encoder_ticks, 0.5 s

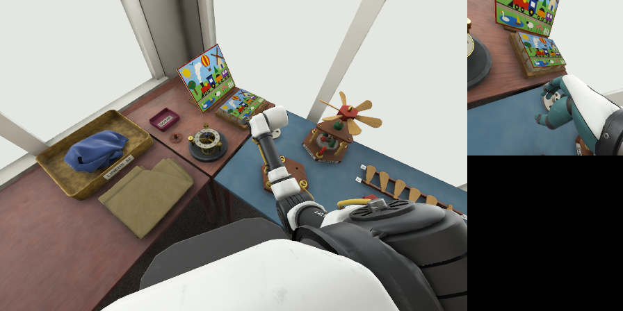R joints 17 10 88 -1 -70 16, 537 -320 97, 0 0 -100, 96 -27 0, 40, tips 15 19 124, 23 74 125, 6 74 125, -10 40 67, -21 39 60. Torso joints 442. Base. Camera 58 -27 732, 52 -18 -83, -32 -95 0
2243,2156,3051,2042,1257,2229,40,15,19,124,23,74,125,6,74,125,-10,40,67,-21,39,60,442,0,0,2048

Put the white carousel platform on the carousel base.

2355,2264,2830,2236,1367,2055,40,15,19,125,23,74,125,6,74,125,-10,40,67,-21,39,60,442,0,0,2048
